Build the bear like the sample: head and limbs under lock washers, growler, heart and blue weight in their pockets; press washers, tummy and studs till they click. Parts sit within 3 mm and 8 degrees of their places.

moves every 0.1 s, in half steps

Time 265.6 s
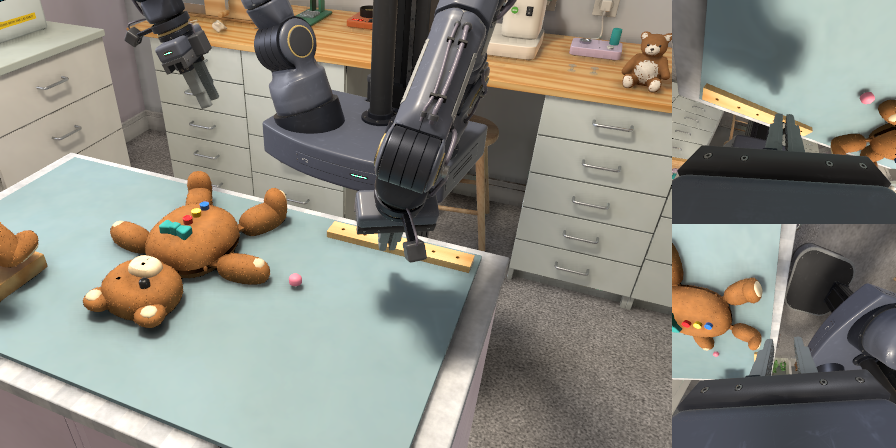C534 R440607508536593494518499598028e433524583 L514634437493587548401500485004e547541469

R556500385496520486500 L400444529527434508500
R557500383494522485500 L396444526527434512500
R555500383492522486500 L397444524523434514500
R554500386493522488500 L403446522520436516500
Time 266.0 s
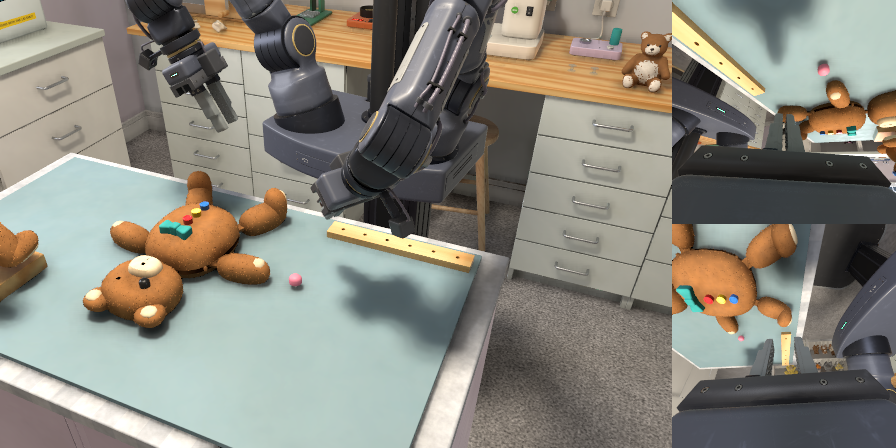C534 R452607483544589485533499594028e426529566 L492622442461576553420501440004e547538472

R553498384493520488500 L408450519517440519500
R551498385492520486500 L426460514513452516500
R547500391493520488500e499534420 L449470508509464511500
R537500413494516492500 L474484505503482507500
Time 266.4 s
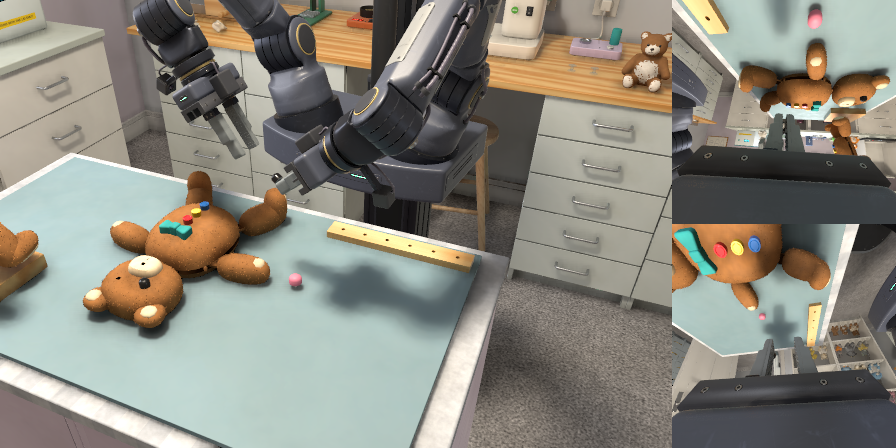C534 R463607458549583475546499589028e426535548 L476613445436565541446501416004e550534477

R527498436493512494500
R515498468
R503500492497502499500
hold
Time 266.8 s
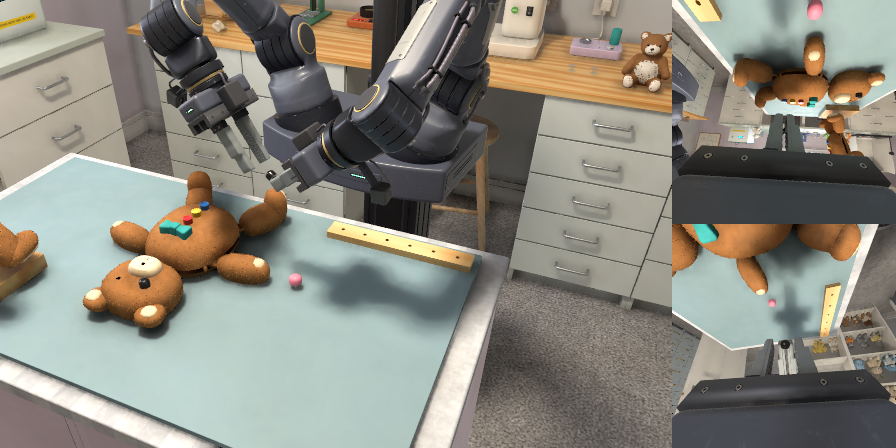C534 R467607449550581471551499586028e427538542 L475613445434564540448500414004e551533477

hold
R518508492
R534518483
R528516488
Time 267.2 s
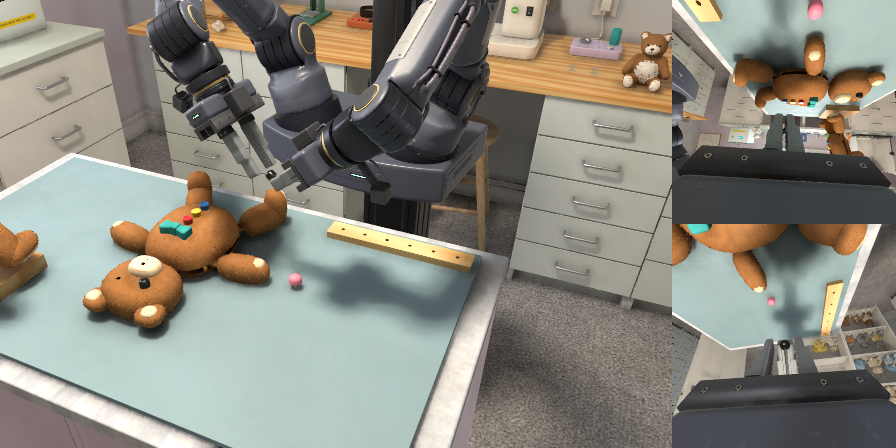C534 R471610447551581471551499586028e428539539 L475613445434564540448500414004e551533477

hold
hold
hold
R501498502500500500472
hold
